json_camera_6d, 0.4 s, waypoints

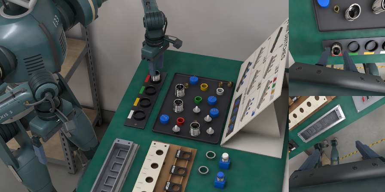R -227 128 1273, 4 73 68, -57 58 -58, 110. L 44 -100 1755, 6 73 68, -56 59 -58, 41. Base. Camera 1195, -4 -73 -68
{"right": {"position": [-0.227, 0.128, 1.273], "rotation": [0.824, 0.361, -0.437, -0.565, 0.584, -0.583], "gripper": 0.110}, "left": {"position": [0.044, -0.100, 1.755], "rotation": [0.826, 0.350, -0.442, -0.561, 0.590, -0.581], "gripper": 0.041}, "base": [0.000, 0.000, 0.000]}

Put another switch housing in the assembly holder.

{"right": {"position": [-0.227, 0.128, 1.273], "rotation": [0.824, 0.361, -0.437, -0.565, 0.584, -0.583], "gripper": 0.110}, "left": {"position": [0.126, -0.049, 1.698], "rotation": [0.831, 0.348, -0.434, -0.554, 0.590, -0.588], "gripper": 0.041}, "base": [0.000, 0.000, 0.000]}
